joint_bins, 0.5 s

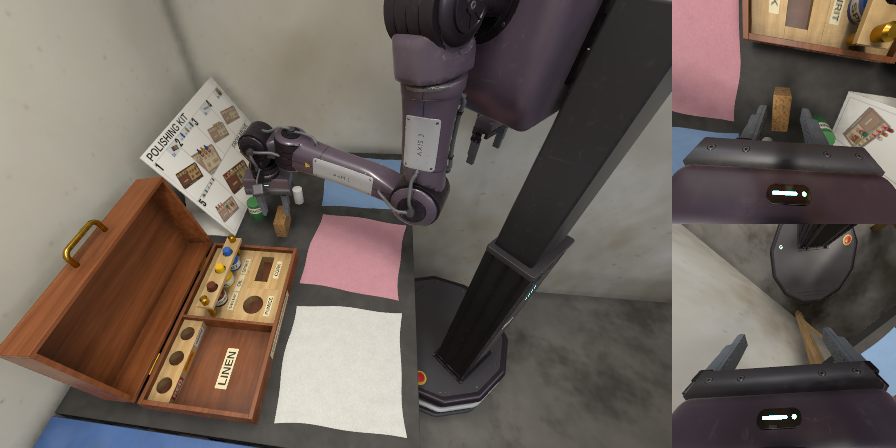R joints -60 23 -16 142 15 -78 13, 153 -189 933, 0 0 -100, 0 100 0, 110. L joints -9 -2 25 107 15 -98 -80, 356 392 910, 0 1 -100, 66 75 0, 48. Torso joints 886. Base. Camera -237 602 1508, 56 -37 -74, -60 -80 -5

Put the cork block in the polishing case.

128 128 128 128 128 128 128 255 130 128 121 124 129 131 134 119 128 128 128 128
